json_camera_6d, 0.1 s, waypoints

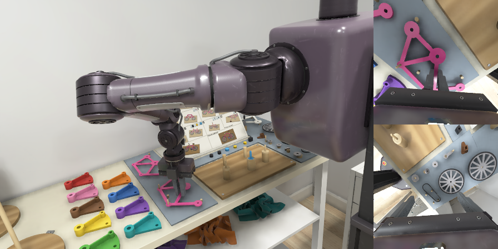R 453 -37 1093, 13 92 36, 3 -37 93, 110. L -21 225 917, 13 92 37, 94 1 -34, 9. Base. Camera 1376, -13 -92 -37
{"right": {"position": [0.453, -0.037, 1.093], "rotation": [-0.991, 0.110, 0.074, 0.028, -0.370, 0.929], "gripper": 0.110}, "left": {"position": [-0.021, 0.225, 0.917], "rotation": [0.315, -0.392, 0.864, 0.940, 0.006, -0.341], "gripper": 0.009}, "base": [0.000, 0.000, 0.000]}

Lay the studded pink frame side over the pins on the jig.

{"right": {"position": [0.454, -0.037, 1.094], "rotation": [-0.991, 0.109, 0.074, 0.028, -0.370, 0.929], "gripper": 0.110}, "left": {"position": [-0.021, 0.217, 0.913], "rotation": [0.327, -0.392, 0.860, 0.936, 0.011, -0.351], "gripper": 0.000}, "base": [0.000, 0.000, 0.000]}
